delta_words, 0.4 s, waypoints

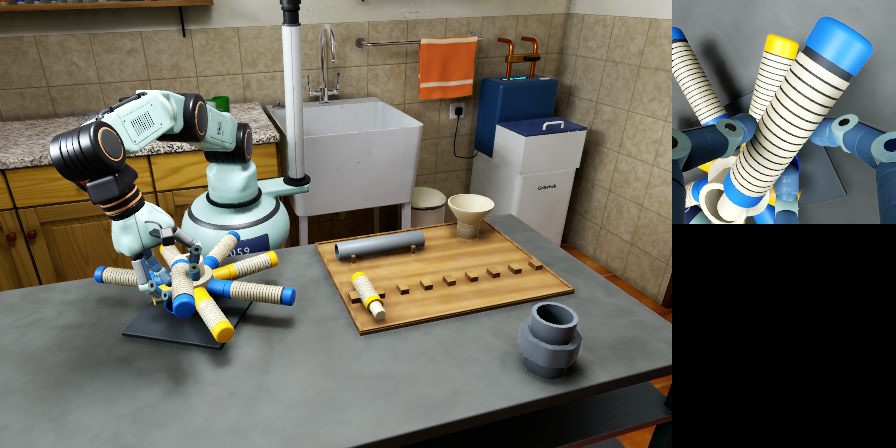R -276 443 695, 31 94 10, -90 33 -29, 39, tips 0 -29 146, 22 15 145, -22 15 145. Base. Camera 594, -1 44 90, 100 2 0

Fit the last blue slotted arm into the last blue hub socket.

R left 66 down 40 near 40 cw 30 close 15t500514495i487490494m512490495 B500500500
